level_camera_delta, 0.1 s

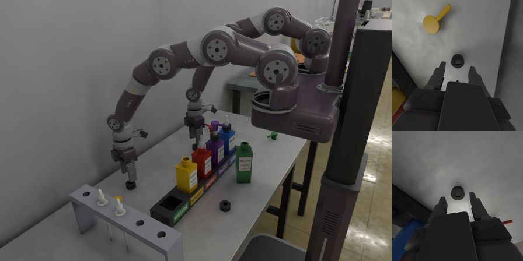R -20 633 1128, 0 100 0, -44 0 90, 56. L -268 626 862, 1 100 0, -59 1 81, 56. Base. Camera 688, -1 46 89, 100 3 0

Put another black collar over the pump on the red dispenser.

L500507500500500501500 B500500500
